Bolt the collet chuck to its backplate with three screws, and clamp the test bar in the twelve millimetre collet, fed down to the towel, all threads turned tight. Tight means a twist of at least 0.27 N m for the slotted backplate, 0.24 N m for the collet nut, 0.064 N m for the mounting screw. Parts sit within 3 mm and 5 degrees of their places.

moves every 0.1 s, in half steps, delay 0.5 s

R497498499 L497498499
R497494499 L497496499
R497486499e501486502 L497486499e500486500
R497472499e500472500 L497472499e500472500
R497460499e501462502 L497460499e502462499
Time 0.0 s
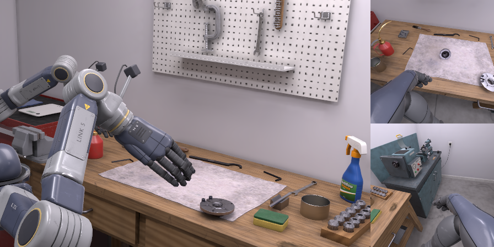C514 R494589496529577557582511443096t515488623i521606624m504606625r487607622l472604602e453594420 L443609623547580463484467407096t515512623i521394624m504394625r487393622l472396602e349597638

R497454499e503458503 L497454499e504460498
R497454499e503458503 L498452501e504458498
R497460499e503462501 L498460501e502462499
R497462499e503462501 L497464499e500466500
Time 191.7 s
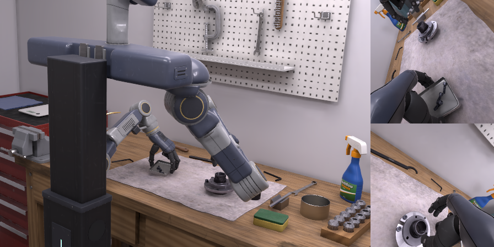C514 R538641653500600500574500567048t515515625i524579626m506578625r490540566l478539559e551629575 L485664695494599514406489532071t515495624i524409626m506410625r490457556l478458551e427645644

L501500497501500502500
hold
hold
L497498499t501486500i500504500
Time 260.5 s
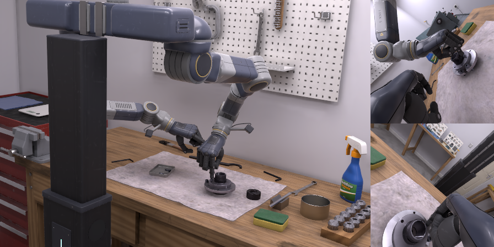C514 R530654650496600494447493415000t521544581i517548625m506544575r490540566l478539560e555558620 L517646688549586513419540543008t518470606i518436608m506456574r490460566l479461560e400606668

R509512501502616499500i499504501
R508512499502618499500i499504502
R507512497502618499500i499505502
R507512497500610500500i499505502
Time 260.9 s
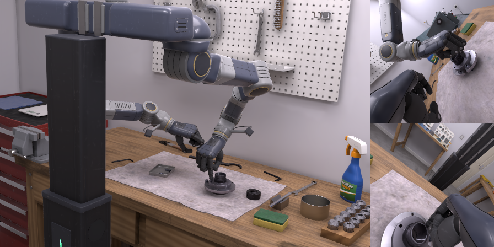C514 R529655650495600494429493430000t521544581i518545624m506544575r490540566l478539560e557561617 L517646688550586513419540543008t518470606i518436608m506456574r490460566l479461560e400606668

R506512498500602500500i500503501
R505512496502598499500e514464464
R503512497502596499500i500502501
R503510497500594500500i499501500
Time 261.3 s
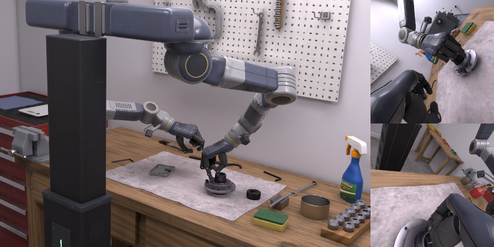C514 R529655650493600501401493509000t521544581i517546624m506544575r490540566l478539560e571562594 L517646688549586513419540543008t518470606i518436608m506456574r490460566l479461560e401606668

R503510497501598502500e494486537
R504510494500604500500i499503501e495548498
R504510488497608499500e490612454
R503510486497610499500i499505502e472642457
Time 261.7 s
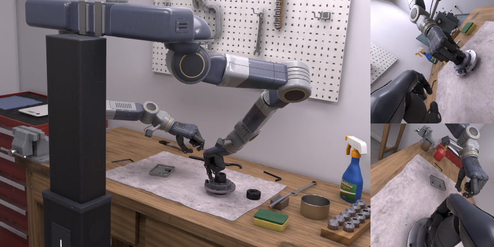C514 R530655651495600506435492575000t521544581i518546624m506544575r490540566l478539560e577556579 L517646688549586513419540543008t518470606i518436608m506456574r490460566l479461560e401606668

R502510488497614499500e448646493
R499510492497616499500e427640521
R497510493497616499500e411628536
R497510493498616501500e401608544
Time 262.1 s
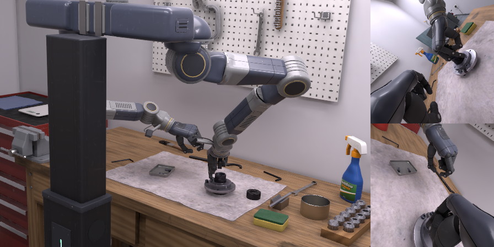C514 R530655652499600509505491600000t521544581i518543622m506544575r490540566l478539560e576553583 L517646688549586513419540543008t518470606i518436608m506456574r490460566l479461560e401606668

R494502490496582502500i499502501
R493490488496534500500i500501500
R497486493499474498500
R501490497502420499500e570434465
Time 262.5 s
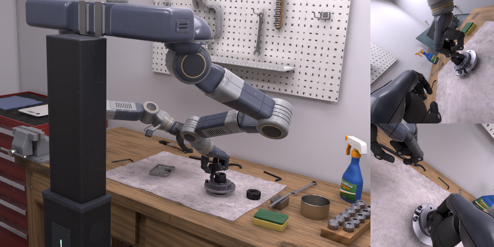C514 R531655651505600506578492562000t521544581i518546623m506544575r490540566l478539560e566583580 L517646688549586513419540543008t518470606i518436608m506456574r490460566l479461560e400606668

R505496496500394500500i500498500e592398456
R504498494500388500500i500499500e586380456
R500500496500390500500
R498500496498394501500i500502501e553372481
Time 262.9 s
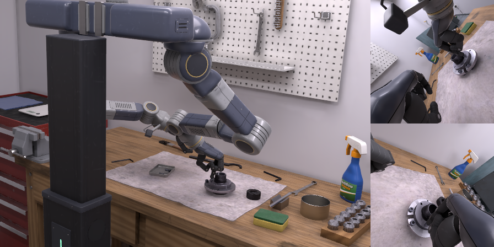C514 R530653650507600502595493529000t521544581i517547624m506544575r490540566l478539560e555596585 L517646689549586513419540543008t518470606i518436608m506456574r490460566l479461560e400606668

R499498498499394503500i500502501
R503496501501394502500
R503496501501394502500
R501496502501392502500
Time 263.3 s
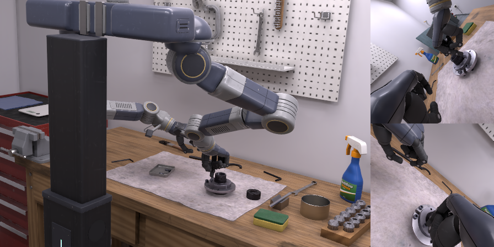C514 R531653650505600506553492585000t521544581i518546624m506544575r490540566l478539560e569578578 L517646688549586513419540543008t518470606i518436608m506456574r490460566l479461560e400606668

R499498503501390502500e492478549 Le503502501
R499498503500386500500
R500498504500384500500e481538555
R498498505500384500500e471550568
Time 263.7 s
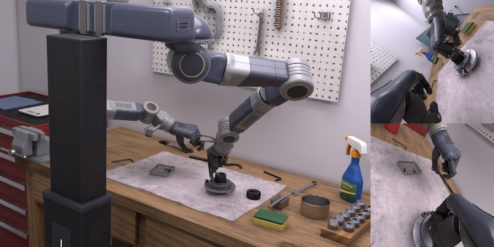C514 R531653650499600507475493597000t521544581i518548625m506544575r490540566l478539560e577554577 L517646688549586513419540543008t518470606i518436608m506456574r490460566l479461560e400605668

R498500501497384499500e457550586
R497498503498384501500
R494498502498386501500
R493498503500384500500e427520592
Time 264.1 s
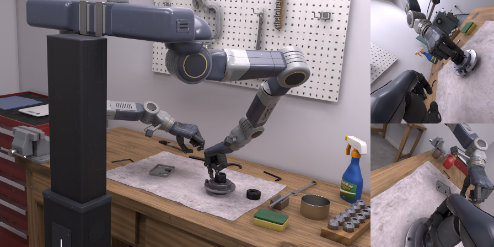C514 R531653650494600504411493545000t521544581i518548625m506544575r490540566l478539560e575547588 L517646688549586513419540543008t518470606i518436608m506456574r490460566l479461560e400606668

R492498501500394500500e431516575
R494498500499438498500e457508543
hold
R497500499500498500500
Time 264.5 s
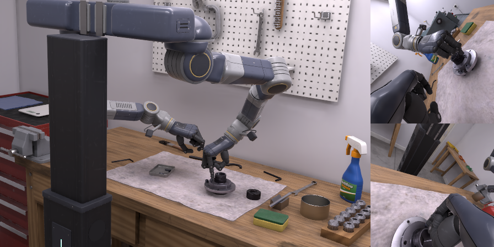C514 R531653650493600497409492460000t521544581i518548625m506544575r490540566l478539560e567556604 L518646688549586513419540543008t518470606i518436608m506456574r490460566l479461560e400606668

hold
hold
R497506499502500499500
R497514497
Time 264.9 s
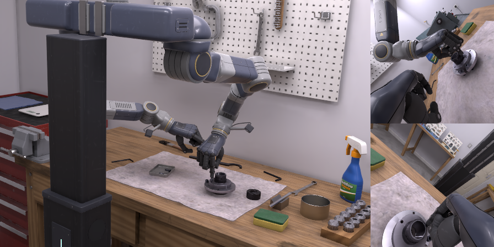C514 R530653650496600494448493415000t521544581i518548625m506544575r490540566l478539560e555558619 L517646688549586513419540543008t518470606i518436608m506456574r490460566l479461560e400606668

R496516495
R496518495502508499500
R498518496502548499500
R502518499502592499500i499504501
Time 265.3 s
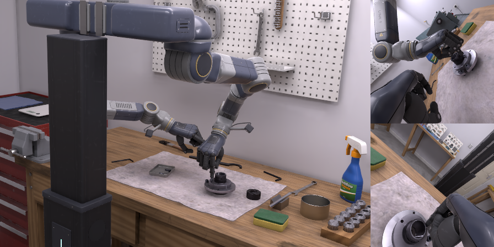C514 R530653650496600494448492415000t521544581i518548625m506544575r490540566l478539560e555559620 L517646688549586513419540543008t518470606i518436608m506456574r490460566l479461560e400606668

R505518502503614501500
R506516500503618501500i499504501
R506516498502618499500
R504516498500616500500e543496394
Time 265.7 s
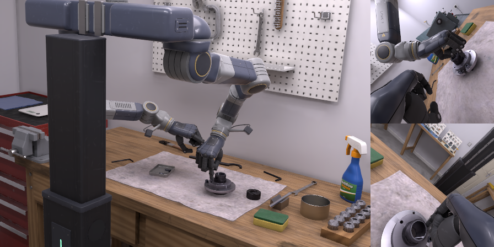C514 R529654650497600494442493419000t521544581i518544623m506544575r490540566l478539560e555560619 L517645688549586513419540543008t518470606i518436608m506456574r490460566l479461560e400606668

R504516500502616499500i499505502
R506516498502616499500
R506516498500608500500i498507502
R503516497500598500500i498509503
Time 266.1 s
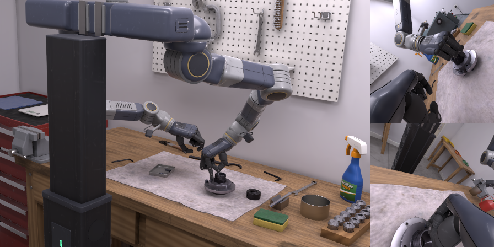C514 R530655650494600499401493489000t521543580i518544623m506544575r490540566l478539560e568561600 L517646688549586513419540543008t518470606i518436608m506456574r490460566l479461560e401606668

R502514499502596499500i497513504e494468543
R504512498502600499500i497513504e493514525
R505514496500604500500i497514504e495574483
R503514490497606499500i497512504e485628457
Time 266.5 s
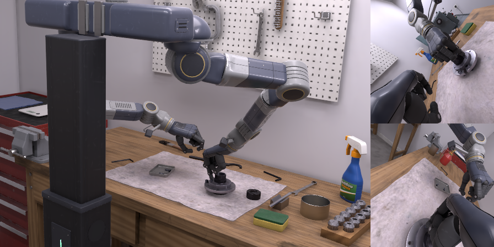C514 R530655651495600504427493569000t521544580i518542622m506544575r490540566l478539560e576556581 L517646688549586513419540543008t518470606i518436608m506456574r490460566l479461560e401606668

R503514490497610499500i497512503e466646470
R503512490497614499500e444640505
R498504494499616498500i499503501e425630528
R500500496499618498500i499502500
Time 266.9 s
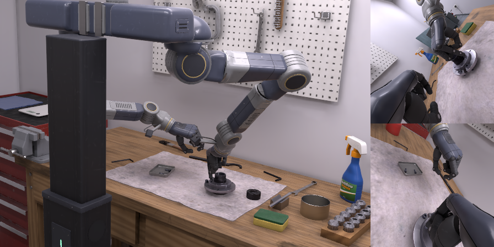C514 R530655651499600508493492599000t521544581i518543623m506544575r490540566l478539560e576549585 L517646688549586513419540543008t518470606i518436608m506456574r490460566l479461560e401606668

R497498493497606499500i500499500e414592539
R495486489497562499500i499502500e450542531
R495474493499508498500i499502500
R499480498502448499500i499501500e546456481
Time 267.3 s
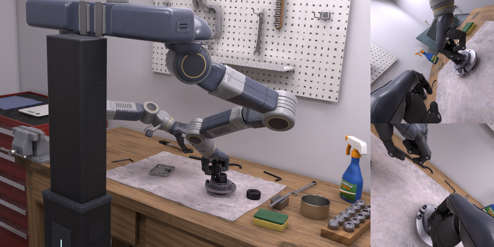C514 R531656650504600506569493572000t521544581i516555626m506544575r490540566l478539560e569577581 L517646688549586513419540543008t518470606i518436608m506456574r490460566l479461560e400606668

R504494498502404499500i500497499e581416461
R505498496500386500500i501496499
R501500493498384501500
R500500494498388501500e554400441
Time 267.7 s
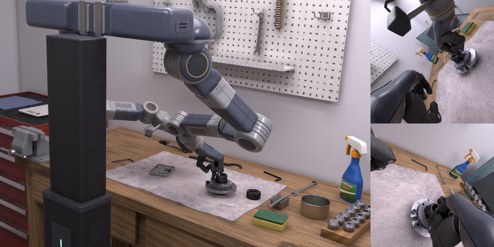C514 R530654650506600501598494520000t521544581i516553626m506544575r490540566l478539560e554596587 L517646689549586513419540543008t518470606i518436608m506456574r490460566l479461560e400606668

R498500496500392500500
R499498498501392502500
R500498500501392502500
R501498502501392502500
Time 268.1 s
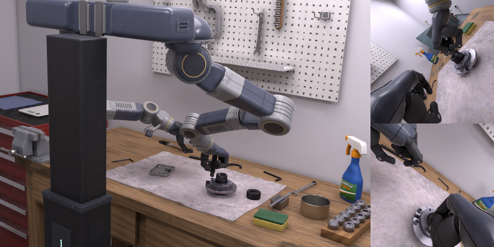C514 R531653650504600506562493578000t521544581i517548625m506544575r490540566l478539560e567580581 L517646688549586513419540543008t518470606i518436608m506456574r490460566l479461560e400606668

R501498502501390502500
R498496501500386500500e483472574
R496496502500384500500e481516560 Le502500504
R498498501498384501500e480556547
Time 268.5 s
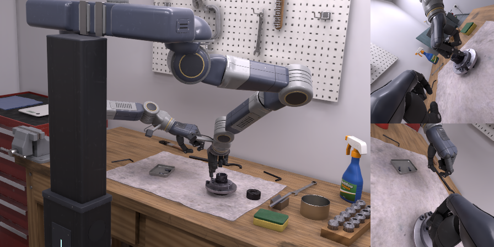C514 R531653650500600506485494599000t521544581i517548625m506544575r490540566l478539560e577558575 L517646688549586513419540543008t518470606i518436608m506456574r490460566l479461560e400606668

R501500497497384499500e471566555
R500502496497384499500e454552579
R497502497497382499500
R496500500497382499500
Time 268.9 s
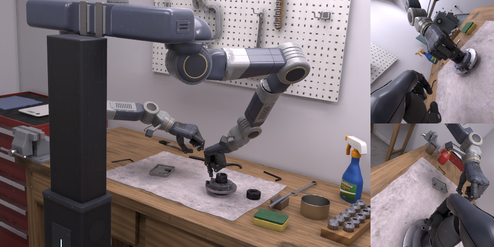C514 R530653651495600505416493554000t521544581i517548625m506544575r490540566l478539560e575544589 L517646688549586513419540543008t518470606i518436608m506456574r490460566l479461560e400606668

R494496500499384498500e428516588
R493498499500414500500
R497498497498462501500
hold
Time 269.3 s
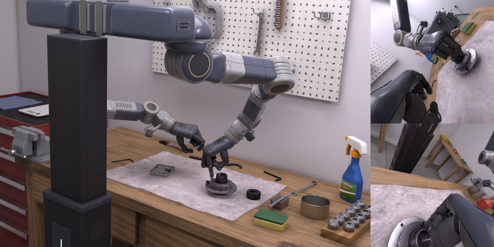C514 R531653650494600498409494459000t521544581i517548625m506544575r490540566l478539560e565556607 L518646688549586513419540543008t518470606i518436608m506456574r490460566l479461560e400605668

R503500497499498498500
R501500497
hold
R501504493
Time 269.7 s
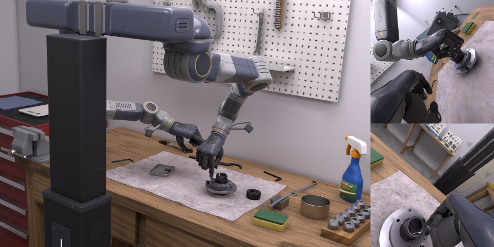C514 R530653651496600495448493415000t521544581i517548625m506544575r490540566l478539560e556558619 L517646689549586513419540543008t518470606i518436608m506456574r490460566l479461560e400605668

R508512484
R508518482
R501518487
R501518493502530499500
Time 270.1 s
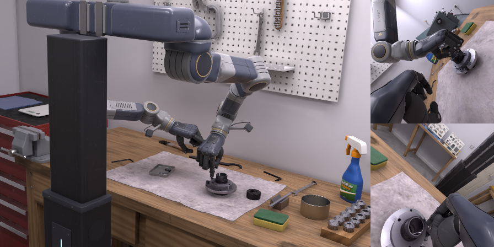C514 R530653650497600494449493414000t521544581i517548625m506544575r490540566l478539560e554558620 L517646688549586513419540543008t518470606i518436608m506456574r490460566l479461560e400605668

R505518496502578499500i499504501
R507516497500608500500
R507516497501616502500i499504501
R505516496500616500500
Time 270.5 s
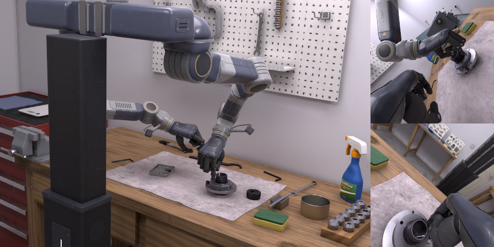C514 R531654648497600494449493414000t521544581i518545624m506544575r490540566l478539560e555559619 L517646688549586513419540543008t518470606i518436608m506456574r490460566l479461560e400605668

R504516494500618500500i499505502
R504516494500618500500
R504516494500616500500i499506502
R504516494500610500500i499508502
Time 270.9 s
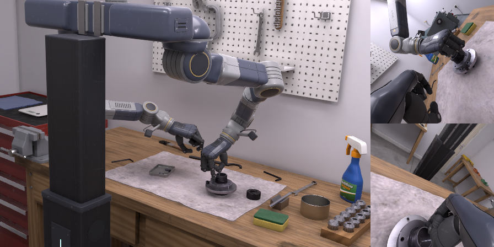C514 R531655649494600497409493458000t521543580i518544623m506544575r490540566l478539560e564560608 L517646688549586513419540543008t518470606i518436608m506456574r490460566l479461560e400605668

R502516495500602500500i498508503
R498516496501596502500
R499514498501598502500i498509503e494484543
R500514496498600501500e494534513
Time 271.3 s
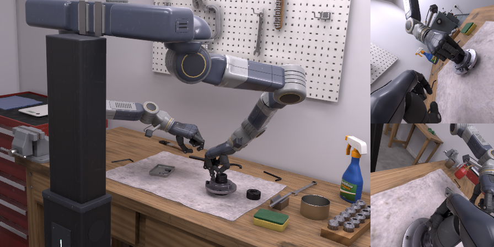C514 R531655649494600503410493543000t521544581i518543623m506544575r490540566l478539560e575559583 L517646688549586513419540543008t518470606i518436608m506456574r490460566l479461560e400605668

R501514491497602499500i498512504e491602463
R500514489497606499500e475644450
R499514492498610501500i497514504e452652478
R498514496498614501500i497515504e434644512
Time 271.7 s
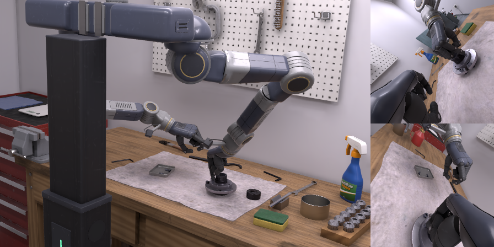C514 R532655649497600508466492594000t521544581i518543622m506544575r490540566l478539560e577550580 L517646688549586513419540543008t518470606i518436608m506456574r490460566l479461560e401605668

R500514500498616501500e414634533
R500514500498616501500e400618541
R498506496497586499500e421578534
R495490493497540499500
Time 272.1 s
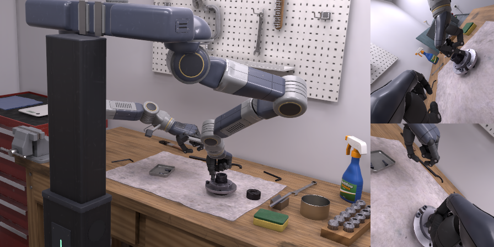C514 R532655648503600507542492590000t521544581i518544623m506544575r490540566l478539560e575566576 L517645688549586513419540543008t518470606i518436608m506456574r490460566l479461560e400605669

R500486496500480500500i497515504
R506490498502424499500i498508502e569432468
R504496494502396499500i501497499e592394461
R502498495500390500500i500498499
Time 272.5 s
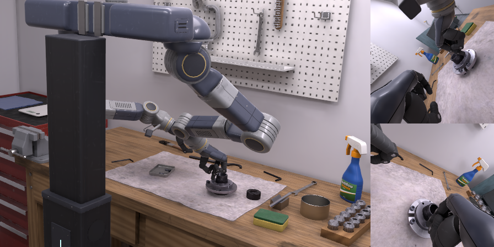C514 R532655648506600503595494530000t521544581i518545624m506544575r490540566l478539560e558594580 L517646688549586513419540543008t518470606i518436608m506456574r490460566l479461560e401605669

R500500496498390501500i500498500e567372468
R499498498500392500500i500497499
R500498500501394502500i500498500e533378502
R500498500501394502500i501496499
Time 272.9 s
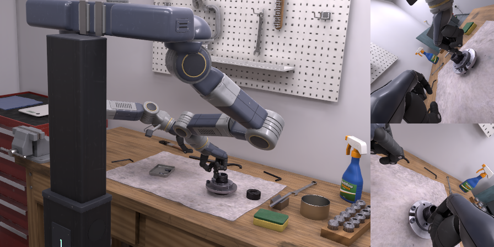C514 R532653648506600504583493555000t521544581i516554626m506544575r490540566l478539560e560591579 L517646688549586513419540543008t518470606i518436608m506456574r490460566l479461560e400605669

R500496500501394502500
R500498500501394502500
R499498503500390500500e491476553
R497498503500386500500
